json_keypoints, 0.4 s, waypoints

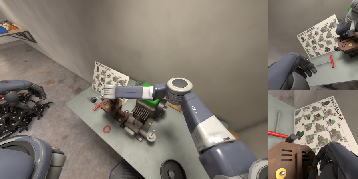R 494 184 190, 6 -12 -99, 90 44 0, 1, tips 17 35 106, 19 58 108, 6 43 67, -9 40 59, -21 40 53. L 296 437 412, 0 -1 -100, -99 17 0, 35, tips 15 -22 124, 21 -72 126, 4 -72 125, -13 -73 121, -28 -74 110. Base. Head 5 47. Camera 111 11 723, 68 5 -73, 8 -100 0
{"right": {"points": [487.2, 198.4, 308.6, 485.1, 179.5, 189.7, 503.6, 188.6, 189.7], "thumb": [17.4, 34.8, 105.6], "index": [18.5, 57.5, 107.5], "middle": [6.3, 43.3, 66.5], "ring": [-9.3, 39.7, 59.0], "little": [-21.2, 39.8, 53.3]}, "left": {"points": [296.0, 438.3, 531.9, 268.7, 442.0, 411.9, 323.1, 432.7, 411.9], "thumb": [14.7, -21.8, 124.1], "index": [21.1, -72.2, 125.6], "middle": [4.3, -71.9, 125.2], "ring": [-12.7, -72.9, 121.4], "little": [-27.9, -74.4, 109.7]}, "base": [0.0, 0.0, 0.000], "head": [0.080, 0.821]}

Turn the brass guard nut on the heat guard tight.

{"right": {"points": [481.1, 190.0, 307.8, 490.5, 171.8, 188.9, 501.2, 193.9, 188.9], "thumb": [18.2, 32.4, 105.7], "index": [18.5, 58.9, 107.6], "middle": [6.3, 43.5, 71.1], "ring": [-9.3, 39.7, 62.3], "little": [-21.2, 38.9, 56.6]}, "left": {"points": [297.3, 435.8, 532.5, 269.9, 439.8, 412.6, 324.4, 430.4, 412.5], "thumb": [15.0, -21.4, 124.9], "index": [21.0, -72.1, 125.7], "middle": [4.3, -71.5, 125.4], "ring": [-12.7, -73.0, 121.3], "little": [-28.5, -73.7, 109.5]}}
